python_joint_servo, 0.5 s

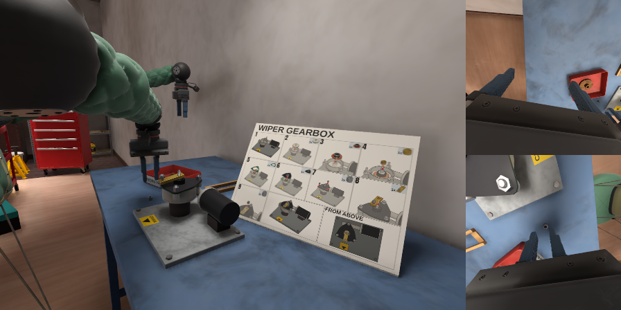R joints 106 50 -105 128 -84 82 -14, 596 -160 946, 0 -1 -100, -100 -1 0, 24. L joints 106 48 -91 95 102 -100 49, 809 276 1123, 0 0 -100, 0 -100 0, 110. Torso joints 583. Camera 519 -903 1183, 44 87 -22, 90 -44 3
right.servo_j([1.850, 0.869, -1.828, 2.238, -1.466, 1.431, -0.242])
right.gripper.move(0.024)
left.servo_j([1.855, 0.834, -1.581, 1.663, 1.775, -1.748, 0.847])
left.gripper.move(0.110)
torso.move(0.583)

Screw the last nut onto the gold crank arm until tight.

right.servo_j([1.787, 0.844, -1.850, 2.242, -1.540, 1.394, -0.567])
left.servo_j([1.856, 0.834, -1.580, 1.664, 1.775, -1.748, 0.847])
